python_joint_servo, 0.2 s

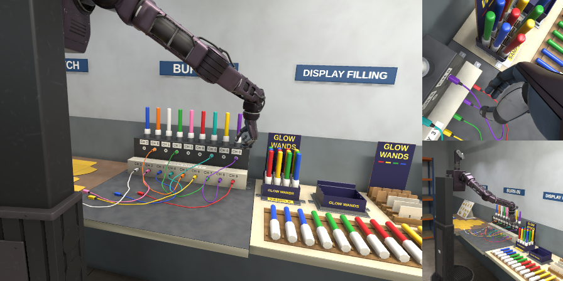R joints 10 57 -3 47 67 -69 71, 370 -554 221, 31 60 -73, -15 -73 -67, 20, tips 12 23 104, 20 55 105, 6 55 105, -8 34 55, -18 33 50. Torso joints 911. Base. Camera -577 -445 421, 98 1 -20, 2 -100 5
arm.servo_j([0.180, 0.992, -0.045, 0.815, 1.173, -1.199, 1.237])
arm.gripper.move(0.020)
arm.move_thumb(0.012, 0.023, 0.104)
arm.move_index(0.020, 0.055, 0.105)
arm.move_middle(0.006, 0.055, 0.105)
arm.move_ring(-0.008, 0.034, 0.055)
arm.move_little(-0.018, 0.033, 0.050)
torso.move(0.911)
base.move(0.000, 0.000, 0.000)

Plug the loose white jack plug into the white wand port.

arm.servo_j([-0.181, 1.045, 0.122, 1.070, 1.269, -1.148, 1.335])
arm.move_index(0.020, 0.056, 0.105)
